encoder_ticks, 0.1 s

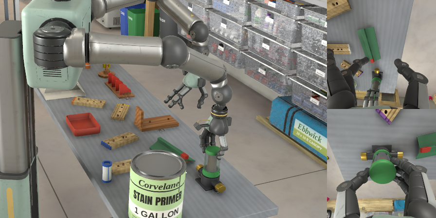R joints 91 -6 -127 54 -59 22 38, 613 7 1006, -1 0 -100, -47 88 1, 52, tips 0 -33 144, 23 29 146, 0 37 147, -23 28 146. L joints 105 40 -125 95 -65 13 -14, 536 267 1076, -7 -2 -100, 93 37 -7, 60, tips 0 40 145, 23 -103 129, 0 -38 147, -23 -103 129. Torso joints 935. Base. Camera 347 -1634 1901, 4 91 -41, 100 -1 6
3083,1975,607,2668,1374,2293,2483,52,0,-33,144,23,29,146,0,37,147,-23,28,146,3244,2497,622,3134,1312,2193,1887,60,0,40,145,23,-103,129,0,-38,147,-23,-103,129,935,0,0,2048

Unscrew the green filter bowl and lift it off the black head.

3088,1972,601,2668,1377,2299,2171,37,0,-1,132,23,14,143,0,9,140,-23,14,142,3245,2498,622,3136,1311,2194,1888,60,0,40,145,23,-103,129,0,-38,147,-23,-103,129,934,0,0,2048
